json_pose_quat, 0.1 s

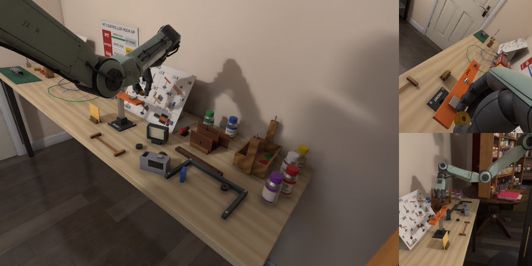R 329 610 1012, 1 -1 -100, -75 67 -1, 20, tips 19 34 148, 31 73 150, 8 74 150, -13 51 68. Base. Camera 405 -323 1354, 18 85 -50, 98 -15 11
{"arm": {"position": [0.329, 0.610, 1.012], "rotation": [0.001, -0.409, 0.913, -0.007], "gripper": 0.020, "thumb": [0.019, 0.034, 0.148], "index": [0.031, 0.073, 0.150], "middle": [0.008, 0.074, 0.150], "ring": [-0.013, 0.051, 0.068]}, "base": [0.000, 0.000, 0.000]}

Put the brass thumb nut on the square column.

{"arm": {"position": [0.282, 0.650, 1.017], "rotation": [0.003, -0.464, 0.886, -0.001], "gripper": 0.006, "thumb": [0.021, 0.050, 0.144], "index": [0.030, 0.066, 0.148], "middle": [0.007, 0.067, 0.147], "ring": [-0.013, 0.050, 0.068]}}
